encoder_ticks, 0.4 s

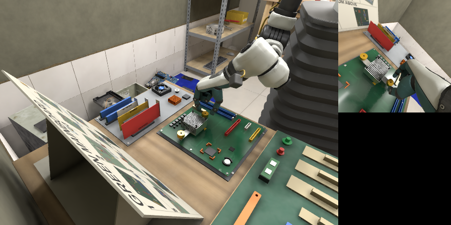R joints -3 9 101 -28 -102 93, 326 -383 45, 0 1 -100, -13 -99 -1, 16, tips 15 24 125, 15 69 126, 6 43 73, -10 40 65, -21 39 59. Torso joints 440. Base. Camera 848 -298 441, -72 -29 -62, -38 92 1
2015,2147,3200,1725,889,3101,16,15,24,125,15,69,126,6,43,73,-10,40,65,-21,39,59,440,0,0,2048

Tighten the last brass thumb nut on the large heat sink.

1818,2300,3361,1940,1227,2696,16,14,24,125,15,68,126,6,43,74,-10,40,66,-21,39,59,440,0,0,2048
